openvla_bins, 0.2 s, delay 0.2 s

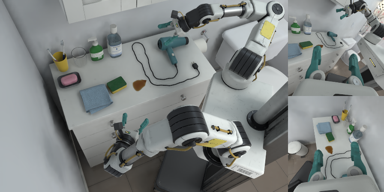R 88 -274 1063, -83 33 46, -28 -94 18, 72. L -33 89 904, 32 -72 62, 95 22 -23, 72. Camera 1103, 6 -52 -85

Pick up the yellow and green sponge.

101 145 148 125 137 116 255 128 128 128 128 128 128 255
